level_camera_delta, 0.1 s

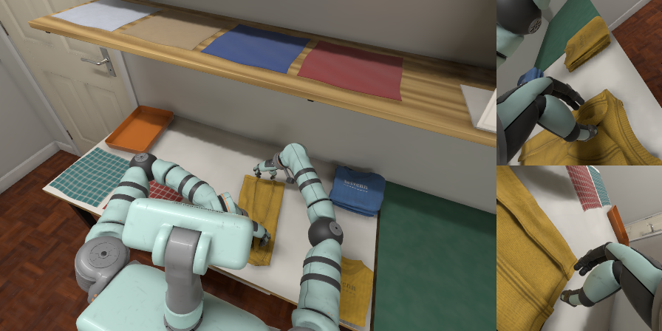R 108 774 653, 9 97 22, -97 4 22, 38, tips 13 14 105, 18 64 105, 4 64 105. L 57 765 365, 0 100 0, -100 0 1, 38, tips 13 -14 104, 17 -64 105, 3 -65 105. Base. Camera 1641, 4 74 67, 100 -5 0

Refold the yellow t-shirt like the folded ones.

R510497486499510502502t500500500i500501500m500501500 L494499506500492500501t500500500i500500500m500500500
